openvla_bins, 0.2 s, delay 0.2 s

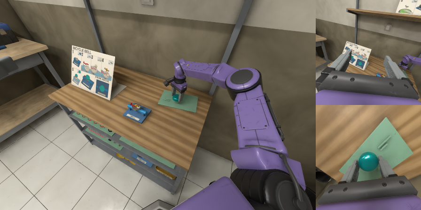R 126 -56 811, 0 70 72, -58 -59 57, 57. L -381 -93 271, 7 -66 74, 100 7 -3, 94. Base. Head -25 46. Camera 611, 0 -70 -72

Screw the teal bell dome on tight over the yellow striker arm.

94 131 114 128 110 109 127 128 128 128 128 128 128 255 128 128 128 128 128
